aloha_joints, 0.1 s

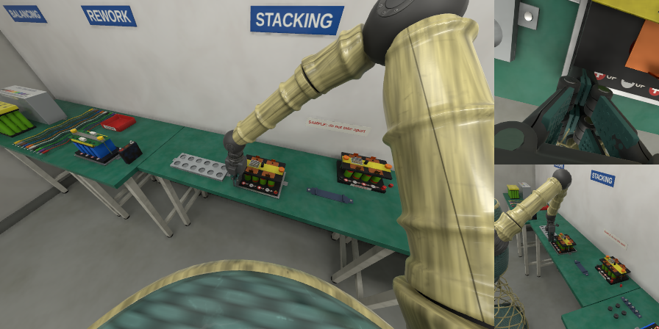R joints 126 -2 43 107 -57 -41 89, 618 141 48, 3 0 -100, -19 -98 -1, 0. Torso joints 592. Camera 128 12 644, 71 12 -70, 17 -99 0
[2.198, -0.038, 0.756, 1.864, -0.992, -0.716, 1.559, 0.00, 0.592]

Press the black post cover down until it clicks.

[2.183, -0.029, 0.761, 1.856, -0.976, -0.729, 1.536, 0.00, 0.591]
